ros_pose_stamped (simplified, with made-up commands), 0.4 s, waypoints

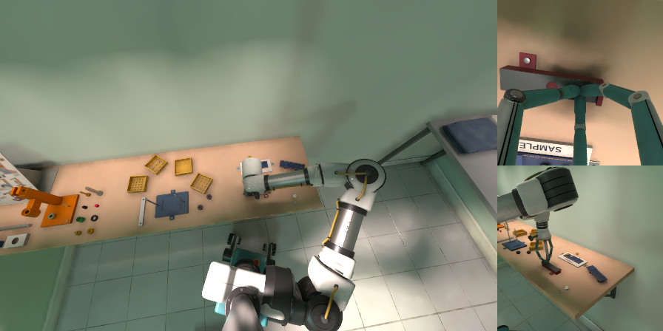R 433 63 34, 0 0 -100, 0 100 0, 0, tips 0 -7 199, 5 3 200, -5 3 200. Base. Camera 149 10 954, 42 10 -90, 22 -98 0
pose: {position: {x: 0.4325, y: 0.0630, z: 0.0344}, orientation: {x: 0.000, y: -1.000, z: -0.001, w: 0.001}}
gripper: {position: 0.0000}
thumb: {thumb_x: 0.0000, thumb_y: -0.0070, thumb_z: 0.1991}
index: {index_x: 0.0052, index_y: 0.0030, index_z: 0.1996}
middle: {middle_x: -0.0049, middle_y: 0.0029, middle_z: 0.1996}
base: {forward: 0.0000, left: 0.0000, turn_left: 0.000}

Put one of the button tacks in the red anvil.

pose: {position: {x: 0.4326, y: 0.0629, z: 0.0346}, orientation: {x: 0.000, y: -1.000, z: -0.001, w: 0.001}}
gripper: {position: 0.0045}
thumb: {thumb_x: 0.0000, thumb_y: -0.0100, thumb_z: 0.1990}
index: {index_x: 0.0076, index_y: 0.0045, index_z: 0.1998}
middle: {middle_x: -0.0066, middle_y: 0.0040, middle_z: 0.1998}
